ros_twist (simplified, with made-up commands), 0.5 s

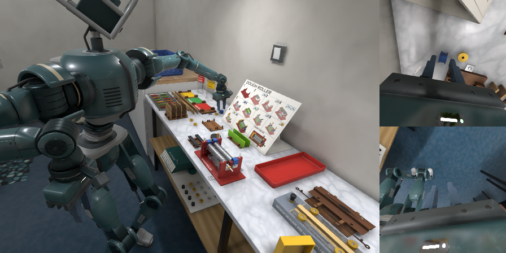R 269 -346 174, 0 1 -100, 26 -96 -1, 25. L 306 747 42, 10 11 -99, -65 -74 -15, 33. Base. Camera 623 -551 597, -34 81 -48, 91 41 4

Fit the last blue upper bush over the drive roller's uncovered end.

right_twist: {linear: {x: 0.000, y: 0.000, z: 0.000}, angular: {x: 0.00, y: 0.00, z: 0.00}}
right_gripper: {position: 0.025}
left_twist: {linear: {x: 0.000, y: 0.002, z: -0.022}, angular: {x: 0.00, y: 0.00, z: 0.00}}
left_gripper: {position: 0.033}
cmd_vel: {linear: {x: 0.000, y: 0.000}, angular: {z: 0.000}}
